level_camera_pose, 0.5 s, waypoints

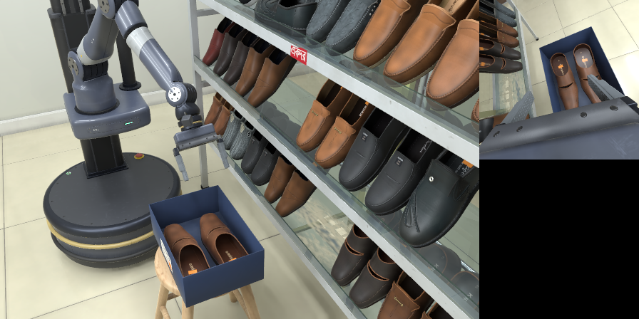R -105 693 1020, 30 79 -54, -91 7 -40, 110. Camera 1389, -1 54 84, 100 2 0
R474673505530579446409507460110

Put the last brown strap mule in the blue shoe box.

done
